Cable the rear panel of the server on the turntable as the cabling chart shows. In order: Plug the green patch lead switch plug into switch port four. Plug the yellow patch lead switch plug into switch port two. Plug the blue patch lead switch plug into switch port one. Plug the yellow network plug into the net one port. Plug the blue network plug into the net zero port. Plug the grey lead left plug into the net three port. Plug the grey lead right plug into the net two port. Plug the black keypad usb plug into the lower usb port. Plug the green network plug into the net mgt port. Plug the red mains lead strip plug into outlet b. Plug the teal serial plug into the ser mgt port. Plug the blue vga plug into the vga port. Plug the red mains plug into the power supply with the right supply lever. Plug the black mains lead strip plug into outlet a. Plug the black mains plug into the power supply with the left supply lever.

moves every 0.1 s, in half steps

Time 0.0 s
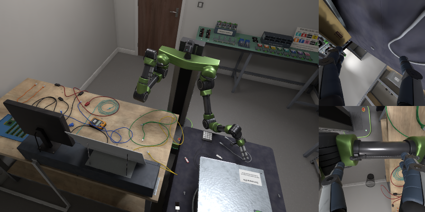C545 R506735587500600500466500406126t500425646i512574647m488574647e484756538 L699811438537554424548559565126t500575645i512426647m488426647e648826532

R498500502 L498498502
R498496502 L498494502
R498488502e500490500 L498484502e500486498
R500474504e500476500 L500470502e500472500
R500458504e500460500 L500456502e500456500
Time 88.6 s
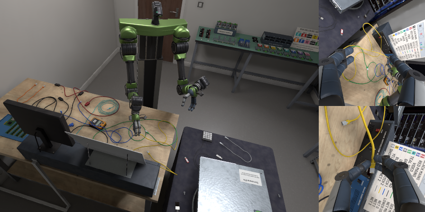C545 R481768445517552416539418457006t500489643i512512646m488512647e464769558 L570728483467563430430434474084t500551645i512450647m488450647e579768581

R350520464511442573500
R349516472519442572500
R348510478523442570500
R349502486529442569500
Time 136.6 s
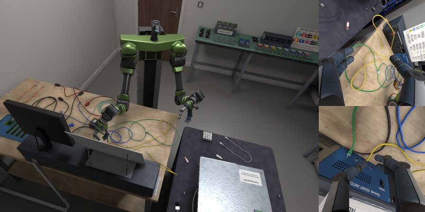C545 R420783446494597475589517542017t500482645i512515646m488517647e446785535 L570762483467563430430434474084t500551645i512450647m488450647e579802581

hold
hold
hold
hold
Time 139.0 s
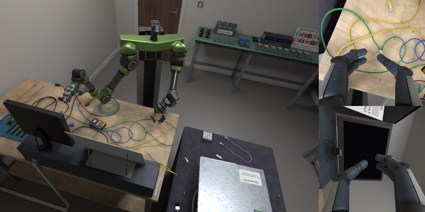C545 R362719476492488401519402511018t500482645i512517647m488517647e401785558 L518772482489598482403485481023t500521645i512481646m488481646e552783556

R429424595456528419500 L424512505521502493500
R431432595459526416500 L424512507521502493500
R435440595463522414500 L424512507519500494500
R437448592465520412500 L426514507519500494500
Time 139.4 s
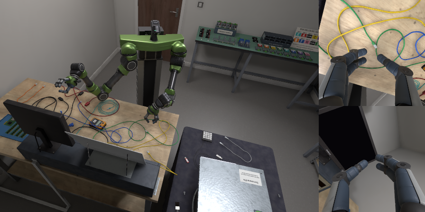C545 R350708491469476408477408532018t500482645i512517647m488517647e394784566 L506775483492599493402491480023t500521645i512481646m488481646e544779553

R443456590469516409500 L426516507516500496500
R447462589475514408500 L426518507516500496500
R452470587480510406500 L426520507514500496500
R458476584484506405500 L426520507511500495500
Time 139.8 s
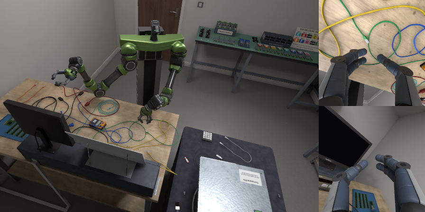C545 R341703505452484414440435546018t500482645i512517647m488517647e387781573 L495778484495600502402496479023t500521645i512481646m488481646e538775552

R466480583488504405500 L428522507509500495500
R474484582494502404500 L430524507
R482486579500500403500 L436524506504500498500
R489488574505498407500 L442524507504498498500
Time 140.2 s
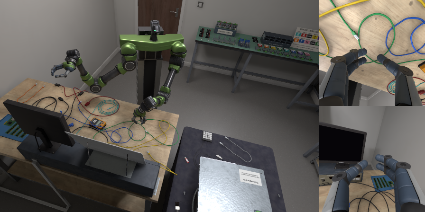C545 R336701517449508415416475548018t500482645i512517647m488517647e379774580 L484782485497600506402499479023t500521645i512481646m488481646e531772552

R496490563507498425500 L450520506
R500492552507498445500 L460516505500500498500
R502496536 L474510503
hold
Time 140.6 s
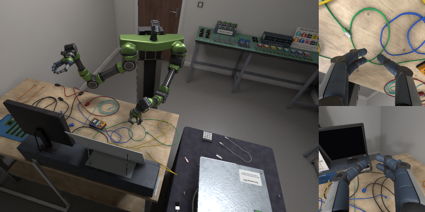C545 R336701524455526415412499547018t500482645i512517647m488517647e373767586 L477784485499600507402500479023t500521645i512481646m488481646e528771553

L496500502500500500500
R503498506500500498500
hold
hold
hold
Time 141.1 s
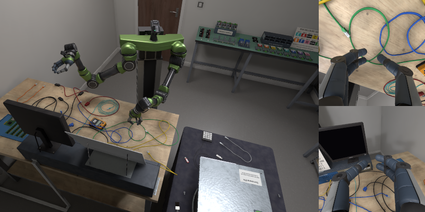C545 R336701525455527415412500547018t500482645i512517647m488517647e373767587 L477784485499600507402500479023t500521645i512481646m488481646e527771553

B497495496
B493487489
L499498504 B487478480
B482470472
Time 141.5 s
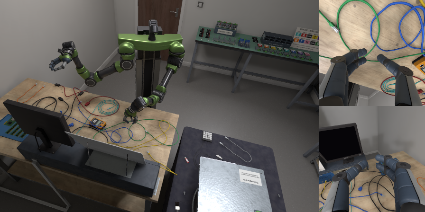C545 R325700534451527417414500551018t500482645i512517647m488517647e366767593 L464785488499600508401500483023t500521645i512480646m488480646e519771554

B477462466
B473455460
B469451455
B467448452
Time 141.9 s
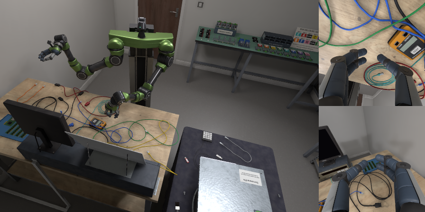C545 R292701565441527423421500561018t500482645i512517647m488517647e342767617 L424785503500600507400500496023t500521645i512480646m488480646e490771561

R504496503 B466446450
B466445449
B466446450
R504496501 B468448452
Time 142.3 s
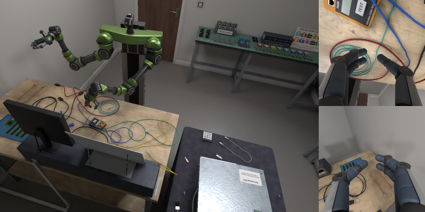C545 R258701608431527433430500572018t500482645i512517647m488517647e316767651 L380784526501600507401500511023t500521645i512480646m488480646e454771573

B470452456
B474458461
B478464467
B484472474
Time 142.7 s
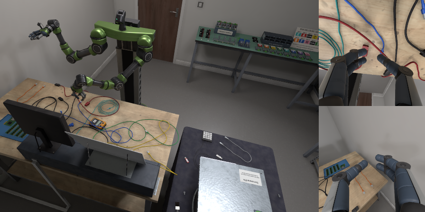C545 R238701643424526441439500579018t500482645i512517647m488517647e299767680 L350784548502600507402500522023t500521645i512480646m488480646e427771587

B489480482
B494489490
hold
hold
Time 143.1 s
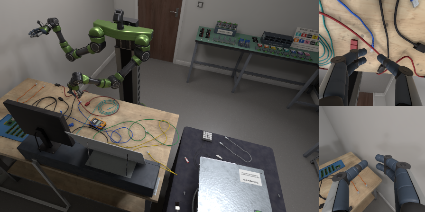C545 R234701650422526443441500581018t500482645i512517647m488517647e294767690 L344784553502600507403500524023t500521645i512480646m488480646e419771592

hold
hold
hold
hold
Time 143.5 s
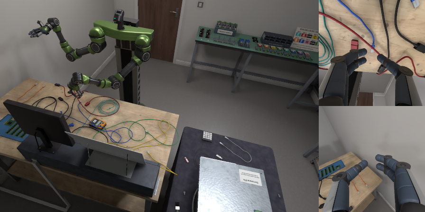C545 R234701650422527443441500581018t500482645i512517647m488517647e294767690 L344784553502600507403500524023t500521645i512480646m488480646e419771592

hold
hold
L500526502
L497548506
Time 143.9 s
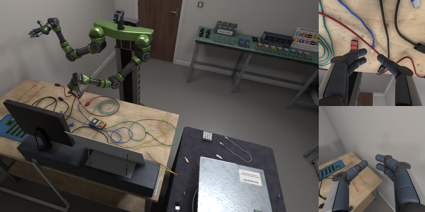C545 R234700650422526443441500581018t500482645i512517647m488517647e294767690 L344786553502600507403500524023t500521645i512480646m488480646e419771592

L495548507
L497530504
hold
hold
